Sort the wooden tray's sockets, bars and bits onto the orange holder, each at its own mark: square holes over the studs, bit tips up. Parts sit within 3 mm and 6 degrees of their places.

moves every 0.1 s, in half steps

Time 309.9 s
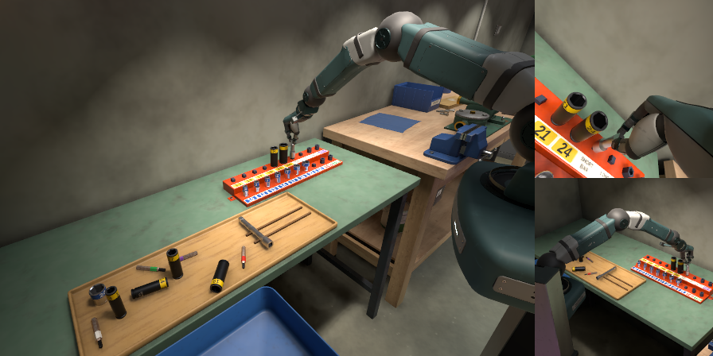C529 R521606520507599511443495582001t515536624i516558626m507545563e571509424

R502502498506484488500
R502500498507480486500
R501500496507478484500
R501500496507478484500
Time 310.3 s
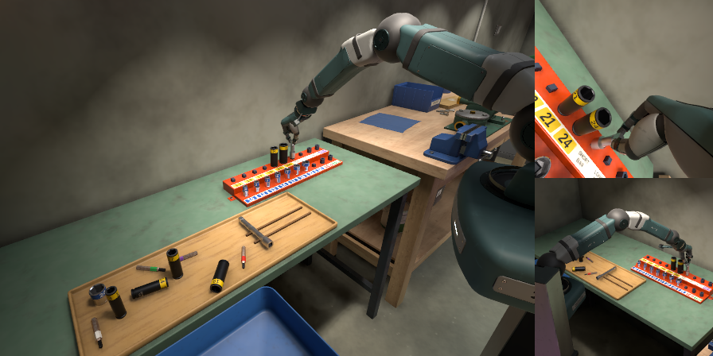C529 R521606520515597518431498573001t516536624i516558625m507545563e571509424

R503500495507480486500
R503500495510480488500t500510497
R503500497510480488500
R503500497506488492500
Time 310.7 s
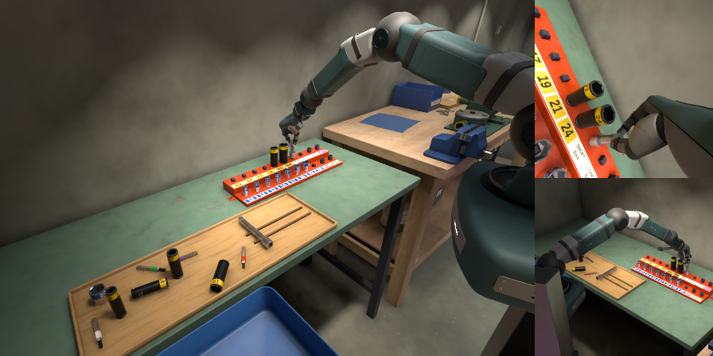C529 R521606520521594526422500562001t517536624i516558625m507545563e570509423

hold
hold
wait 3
R504506499
R502512502t498510497
